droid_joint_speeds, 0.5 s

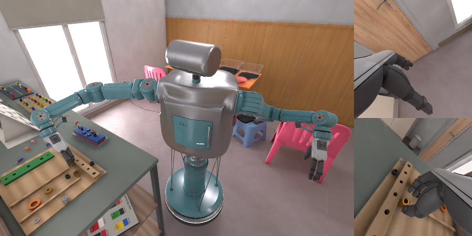R joints 69 82 -60 69 124 -81 -84, 452 -526 56, 1 1 -100, 40 92 1, 34, tips 15 22 125, 24 71 126, 6 72 126. L joints -42 18 88 124 90 -87 -37, 145 540 50, 0 0 -100, -100 0 0, 96, tips 15 12 123, 21 -106 124, 4 -106 125. Torso joints 218. Base. Camera 832 165 676, -78 -28 -56, -33 94 -1

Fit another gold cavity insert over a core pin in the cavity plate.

[-0.08, -0.02, -0.02, -0.02, 0.03, 0.08, -0.07, 0.64, 0.000, 0.000, 0.000, 0.000, 0.000, 0.000, 0.000, 0.000, 0.000, 0.00, 0.00, 0.00, 0.00, 0.00, 0.00, 0.00, 0.00, 0.000, 0.000, 0.000, 0.000, 0.000, 0.000, 0.000, 0.000, 0.000, 0.000, 0.000, 0.000, 0.000]
